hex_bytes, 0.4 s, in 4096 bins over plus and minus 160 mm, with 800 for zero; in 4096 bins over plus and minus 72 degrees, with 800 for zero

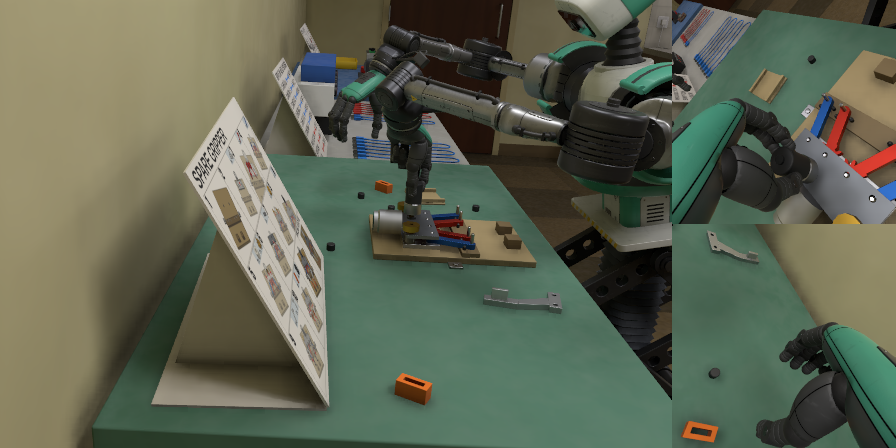R 68 318 1439, 0 100 1, -86 1 -50, 67, tips 15 6 125, 21 88 126, 4 88 126, -12 88 122, -28 90 109. L 161 349 1161, 1 100 1, -35 1 -94, 22, tips 16 -30 124, 23 -67 125, 6 -67 125, -10 -43 56, -22 -42 51. Base. Camera 446, 2 35 94, 100 -5 0

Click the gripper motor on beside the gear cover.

8008008008008008004F98008008008008008008008008008008008008008008007FC805846800800800ED17F480780B800800800800800800800800800800800800800800800
